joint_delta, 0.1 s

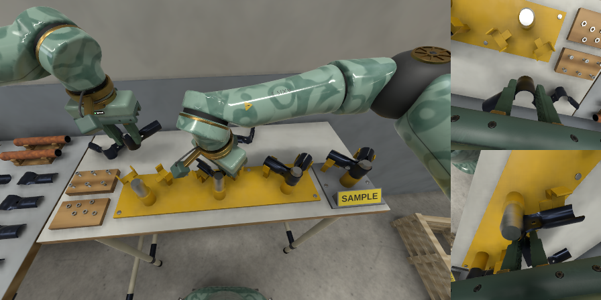R joints 106 8 -98 108 -133 112 -77, 418 -1 82, 19 -15 -97, 64 77 1, 14. L joints 114 54 -95 117 -120 109 -147, 460 237 150, 8 1 -100, -9 100 0, 32. Torso joints 272. Base. Head 0 50. Camera 171 0 453, 64 0 -77, 0 -100 0

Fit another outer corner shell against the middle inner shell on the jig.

R493500494501494493506494 L501500500501500500500492 B500500500
